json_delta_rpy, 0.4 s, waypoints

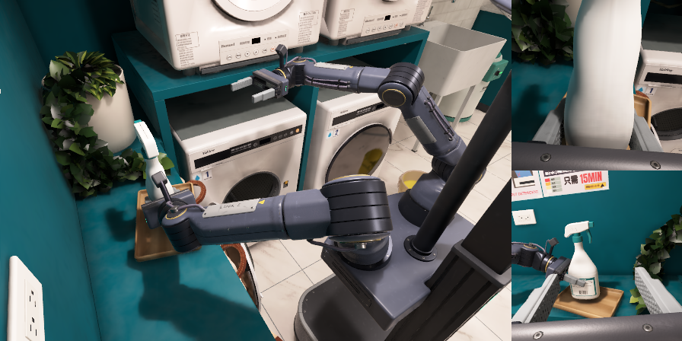R 466 312 1158, -18 98 0, 98 18 0, 85. L 349 619 995, 91 0 -42, 0 -100 0, 56. Camera -231 692 1547, 65 -39 -65, -51 -86 1

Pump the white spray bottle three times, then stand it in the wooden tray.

{"right": {"position": {"x": 0.3, "y": -0.6, "z": 0.1}}, "left": {"position": {"x": -1.1, "y": 0.1, "z": -3.6}, "rotation": {"roll": 0.0, "pitch": -0.2, "yaw": 0.0}, "grip": 0.47}}
